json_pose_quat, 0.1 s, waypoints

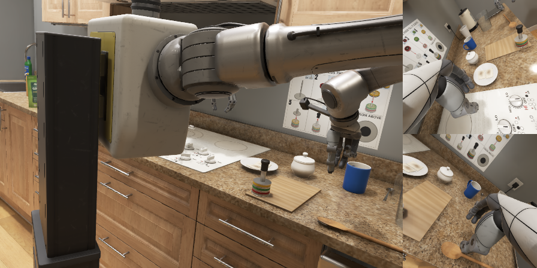R 539 -197 164, 0 0 -100, 95 32 0, 51, tips 13 18 134, 26 86 135, 7 85 135, -11 43 71. L 532 365 208, 0 0 -100, -70 71 0, 32, tips 15 -27 134, 25 -75 135, 7 -75 135, -12 -75 132. Base. Camera -211 -722 424, 51 83 -25, 86 -50 10
{"right": {"position": [0.539, -0.197, 0.164], "rotation": [0.001, 0.584, 0.812, 0.002], "gripper": 0.051, "thumb": [0.013, 0.018, 0.134], "index": [0.026, 0.086, 0.135], "middle": [0.007, 0.085, 0.135], "ring": [-0.011, 0.043, 0.071]}, "left": {"position": [0.532, 0.365, 0.208], "rotation": [0.002, -0.380, 0.925, 0.001], "gripper": 0.032, "thumb": [0.015, -0.027, 0.134], "index": [0.025, -0.075, 0.135], "middle": [0.007, -0.075, 0.135], "ring": [-0.012, -0.075, 0.132]}, "base": [0.000, 0.000, 0.000]}

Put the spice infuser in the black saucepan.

{"right": {"position": [0.512, -0.124, 0.164], "rotation": [0.002, 0.588, 0.809, -0.002], "gripper": 0.047, "thumb": [0.012, 0.019, 0.134], "index": [0.026, 0.083, 0.135], "middle": [0.007, 0.083, 0.135], "ring": [-0.011, 0.043, 0.070]}, "left": {"position": [0.532, 0.365, 0.207], "rotation": [0.000, -0.377, 0.926, -0.001], "thumb": [0.014, -0.027, 0.134]}, "base": [0.000, 0.000, -0.001]}
